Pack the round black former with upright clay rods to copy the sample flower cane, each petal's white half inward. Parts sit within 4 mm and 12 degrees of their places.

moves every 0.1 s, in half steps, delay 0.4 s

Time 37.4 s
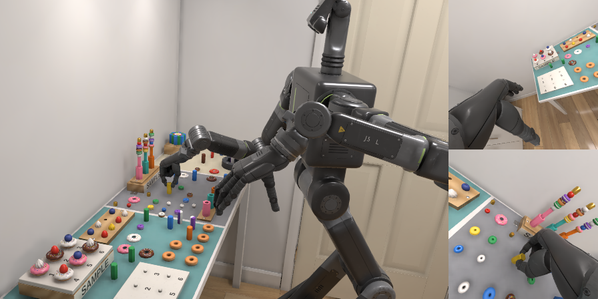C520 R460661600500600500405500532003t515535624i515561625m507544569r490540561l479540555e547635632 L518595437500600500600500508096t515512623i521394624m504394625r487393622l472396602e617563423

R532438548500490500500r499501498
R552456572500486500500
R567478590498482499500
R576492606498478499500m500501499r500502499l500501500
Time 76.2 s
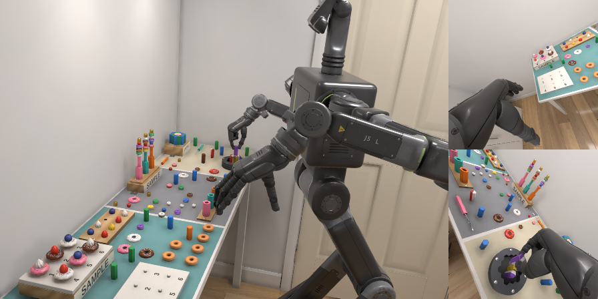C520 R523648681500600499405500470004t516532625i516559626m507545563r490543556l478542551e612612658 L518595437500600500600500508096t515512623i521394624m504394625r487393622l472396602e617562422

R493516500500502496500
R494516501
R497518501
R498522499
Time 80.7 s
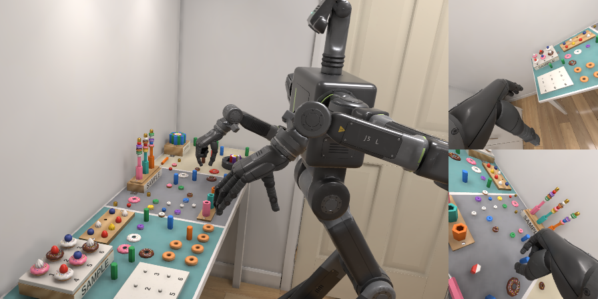C520 R490649625501600500403501474011t515529625i515565625m506543574r490540566l479539559e581629653 L518595437500600500600500508096t515512623i521394624m504394625r487393622l472396602e617563422

R430500382499502502500
R431498383
R431498383e413482439
R433500384e401460470
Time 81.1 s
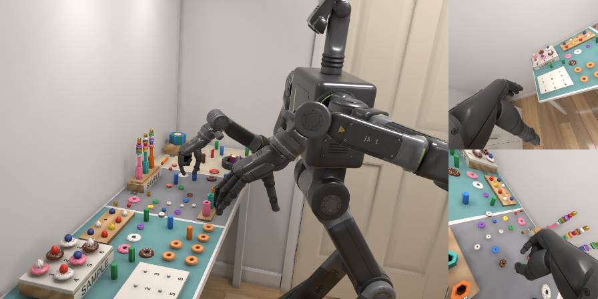C520 R475649600501600500403501475011t515529625i515565625m506543574r490540566l479539559e559636638 L518595437500600500600500508096t515512623i521394624m504394625r487393622l472396602e617563423

R437504396e402450484
R445512410499502502500e415450485
R458518434e441462485
R474520458e471482482
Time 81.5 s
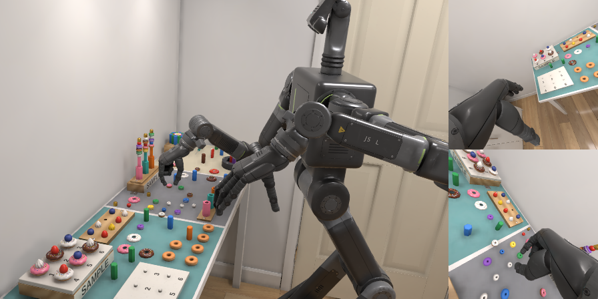C520 R461649574501600500403501476011t515529625i515565625m506543574r490540566l479539559e540636621 L518595437500600500600500508096t515512623i521394624m504394625r487393622l472396602e617563423

R487516480
R494510494
hold
R501500503
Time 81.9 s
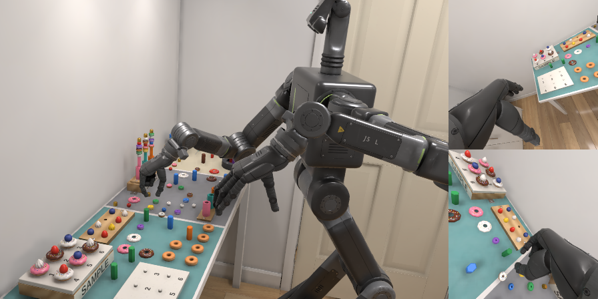C520 R449651555500600501403500476011t515529625i515565625m506543574r490540566l479539559e523626617 L518595437500600500600500508096t515512623i521394624m504394625r487393622l472396602e617562423

hold
hold
hold
R501498506
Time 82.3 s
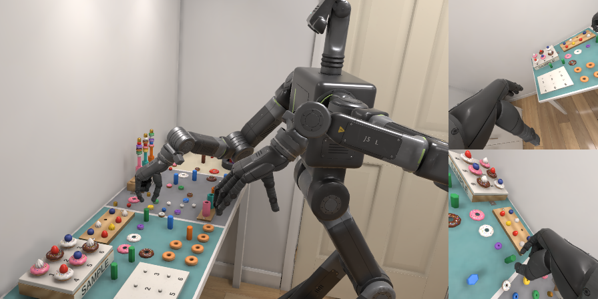C520 R447653551500600500403500476011t515529625i515565625m506543574r490540566l479539559e521625615 L518595437500600500600500508096t515512623i521394624m504394625r487393622l472396602e617563423

hold
hold
hold
R497500498t500497500i500502500
R496502495i500503500
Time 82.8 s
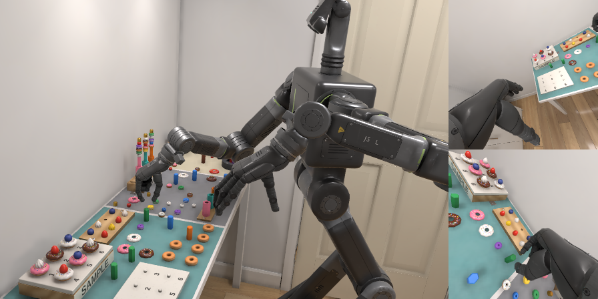C520 R448653552500600500403500476011t515529625i515565625m506543574r490540566l479539559e522626615 L518595437500600500600500508096t515512623i521394624m504394625r487393622l472396602e617563423

R495510492
R494520494500498500500
R495534497
R497540501
R500536500
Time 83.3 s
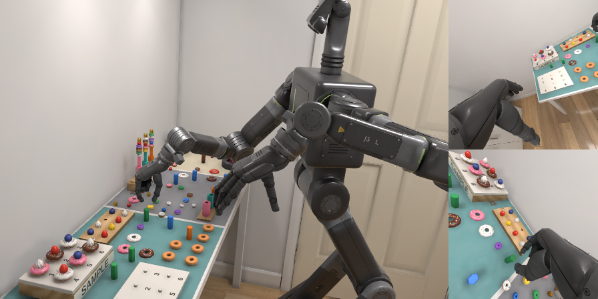C520 R447653551500600500403500476013t515527625i515567625m506543574r490540566l479539559e522625615 L518595437500600500600500508096t515512623i521394624m504394625r487393622l472396602e617563423

R500524500
hold
R499502502
hold
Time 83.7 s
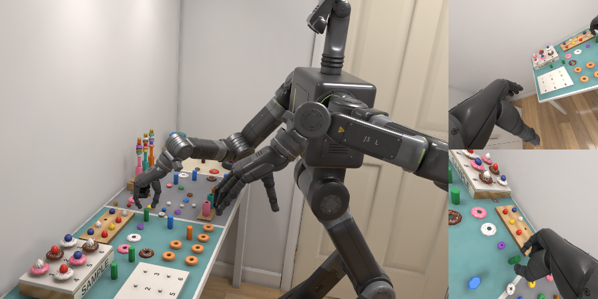C520 R447660550500600500403500476015t515526625i515568625m506543574r490540566l479539559e523626614 L518595437500600500600500508096t515512623i521394624m504394625r487393622l472396602e617563423

hold
Rt500505500i500498500
Rt500507500i500496500
Ri500496500
Rt500506500i500495500
Rt500505500i500495500
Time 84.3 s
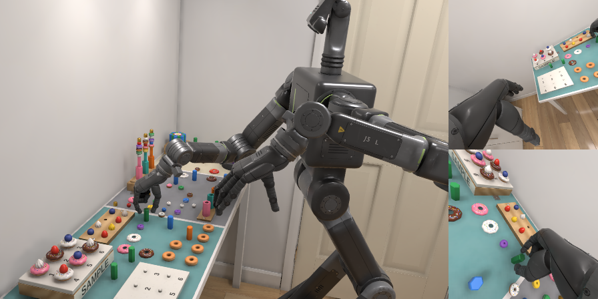C520 R447663550500600500403500476015t515526625i515568625m506543574r490540566l479539559e524627613 L518595437500600500600500508096t515512623i521394624m504394625r487393622l472396602e617563423

Rt500505500i500495500
Rt500503499i500498499
Rt500507497i501494498m500500499r500500499l500500499
Rt500509496i501492497m500500497r500500497l500500497
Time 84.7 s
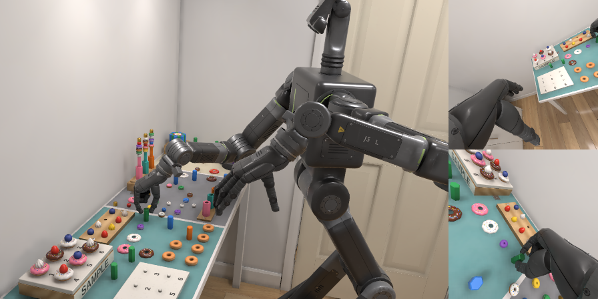C520 R447663550500600500403500476006t515533625i516564625m506543574r490540566l479539559e524627613 L518595437500600500600500508096t515512623i521394624m504394625r487393622l472396602e617563423

R499496502
R499494502t501508498i501491498m500500497r500500497
R499488502m500500497r500500497l501501498
R499484502m500500497l501501498
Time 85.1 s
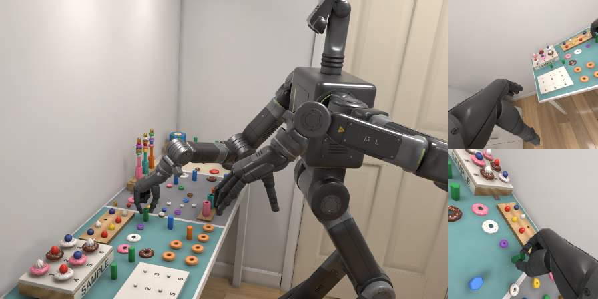C520 R447663550500600500403500476003t515535625i515562625m506543574r490540566l479539559e523627613 L518595437500600500600500508096t515512623i521394624m504394625r487393622l472396602e617563423

R499476502m500500497r500500497l501501498
R501470503t501509497m500500497l500500498
R501458506m500500497r500501497l500500498
R504446512e484486514
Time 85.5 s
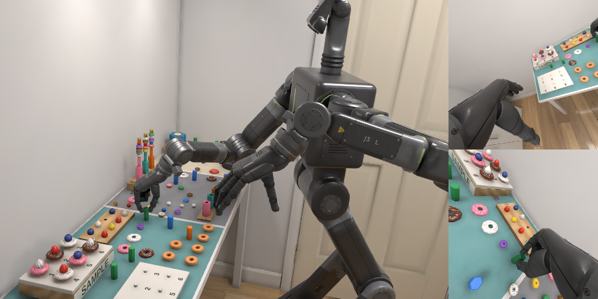C520 R447662550500600500403500476003t515535624i515561625m507544570r490540562l479540556e523627613 L518595437500600500600500508096t515512623i521394624m504394625r487393622l472396602e617563423

R513438529m500500497r500501498l500501498e483482534
R523438550e493486550
R538454575
R549474596m500501499r499501499
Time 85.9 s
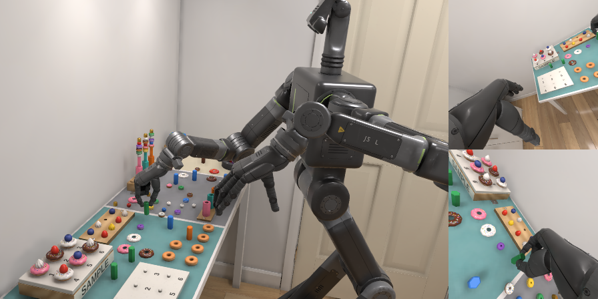C520 R447655550500600500403500476003t515535624i515561626m507544566r490540559l479540553e522626614 L518595437500600500600500508096t515512623i521394624m504394625r487393622l472396602e617563423

R557490613
R562496620499498497500
R564500624
R563502623500498500500
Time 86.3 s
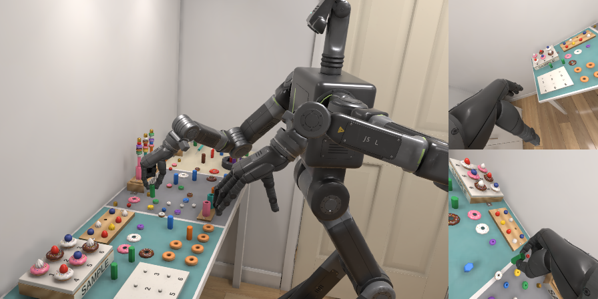C520 R451643560499600500403499476003t515535624i515561626m507544564r490541557l479541551e521624624 L518595437500600500600500508096t515512623i521394624m504394625r487393622l472396602e617563423

R561502622500498500500
R563502623501498498500
R561500622
R561500622
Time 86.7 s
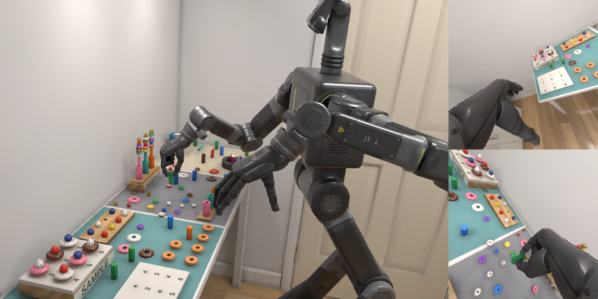C520 R464642584500600500403500475003t515535624i515561626m507545563r490542556l478541551e535624646 L518595437500600500600500508096t515512623i521394624m504394625r487393622l472396602e617563423

R553500605
R546500589501498498500e587422549
R542500585e596476512
R546502594e611514484
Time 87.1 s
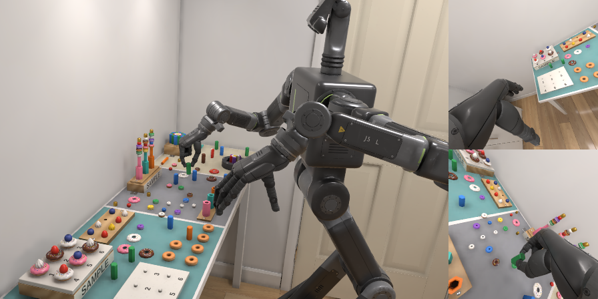C520 R478642610500600500404500474003t515535624i515561626m507545563r490542556l478541551e557612670 L518595437500600500600500508096t515512623i521394624m504394625r487393622l472396602e617563423

R553502608501500498500e616514475
R559500618
R561500622501498498500
R563500623e581506463
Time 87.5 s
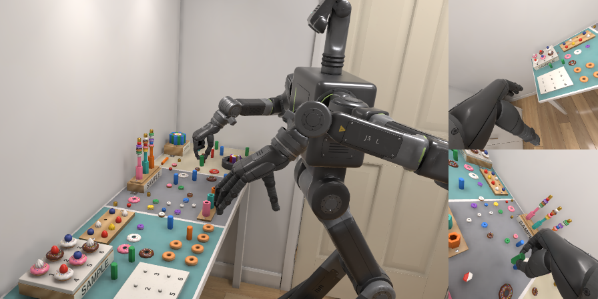C520 R489642630500600500404500472003t515535624i515561626m507545563r490542556l478541551e577597681 L518595437500600500600500508096t515512623i521394624m504394625r487393622l472396602e617562423

R562502625e566518458
R561502622e545530457
R560502617503498499500e527526467
R552512602
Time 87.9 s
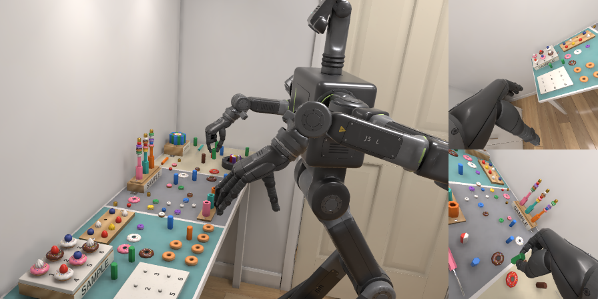C520 R501642653500600500404500472003t515535624i515561626m507545563r490542556l478541551e599598675 L519595437500600500600500508096t515512623i521394624m504394625r487393622l472396602e617563423

R542522585501498498500
R529524560
R516520536
R506512518
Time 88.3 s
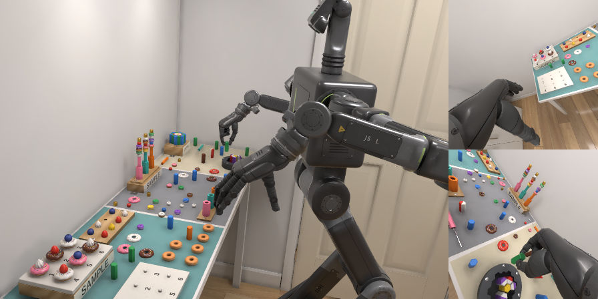C520 R516642682500600500404500471003t515535624i515561626m507545563r490542556l478541551e610603667 L518595437500600500600500508096t515512623i521394624m504394625r487393622l472396602e617562422

R501506506
R498500499
hold
hold
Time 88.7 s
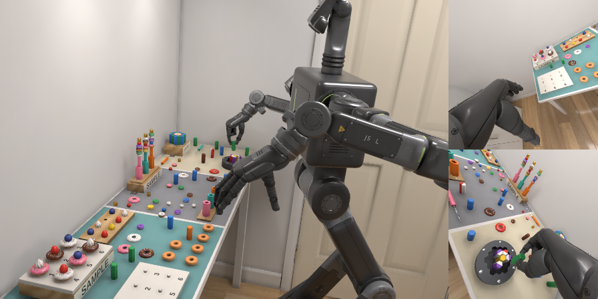C520 R521647693500600500404500470003t515535624i515561626m507545563r490542556l478541551e610603666 L518595437500600500600500508096t515512623i521394624m504394625r487393622l472396602e617562422

Rt501508498i501491497r500501499
R497498498
R495498497
hold
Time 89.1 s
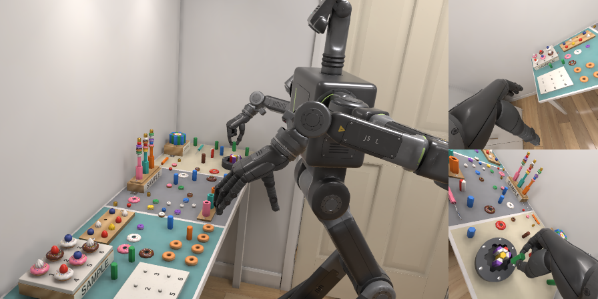C520 R522647693500600500404500470003t515535624i515561626m507545563r490542556l478541551e610603666 L518595437500600500600500508096t515512623i521394624m504394625r487393622l472396602e617562422

hold
hold
R500506500497500501500
R500514500496500502500
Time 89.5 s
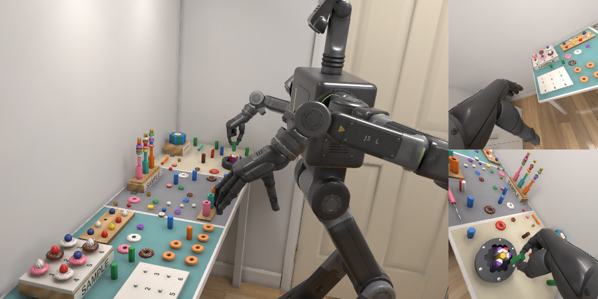C520 R522647693500600501404501470003t515534624i515561625m507545563r490543556l478541551e610603666 L518595437500600500600500508096t515512623i521394624m504394625r487393622l472396602e617562422

R500518500
R498516499
R498516499
R498518496
R498518496
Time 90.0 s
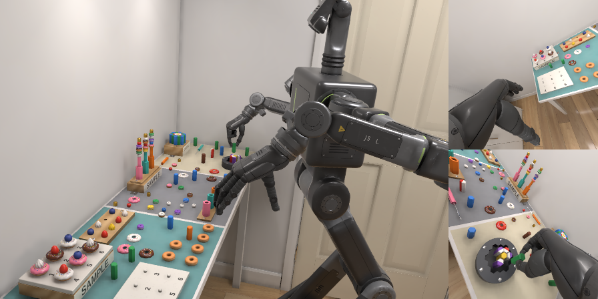C520 R522649693499600499405499470003t515534624i515561625m507545563r490543556l478541551e610604666 L518595437500600500600500508096t515512623i521394624m504394625r487393622l472396602e617562422

R498518499
R497518501
R498520499
R497522501
